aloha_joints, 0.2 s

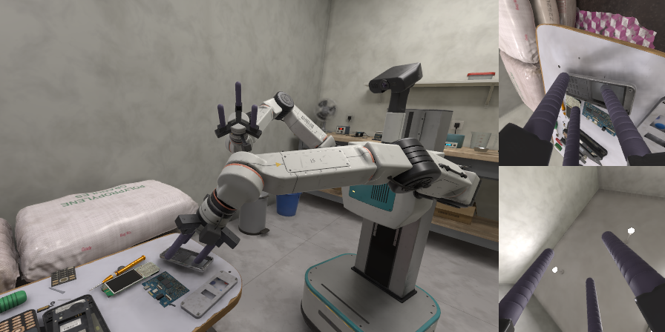R joints 141 31 30 98 134 -79 20, 719 -72 385, 42 68 60, -62 70 -36, 88. L joints 109 4 44 36 -7 -63 -106, 896 27 29, 37 -42 -83, -57 60 -56, 59. Torso joints 398. Camera 1034 517 361, -51 -83 -23, -86 51 6
[1.909, 0.072, 0.772, 0.625, -0.126, -1.095, -1.859, 0.51, 2.457, 0.535, 0.528, 1.706, 2.341, -1.386, 0.346, 0.76, 0.398]

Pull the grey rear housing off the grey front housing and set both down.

[1.913, 0.078, 0.762, 0.654, -0.140, -1.058, -1.868, 0.64, 2.456, 0.535, 0.529, 1.706, 2.341, -1.387, 0.346, 0.76, 0.398]
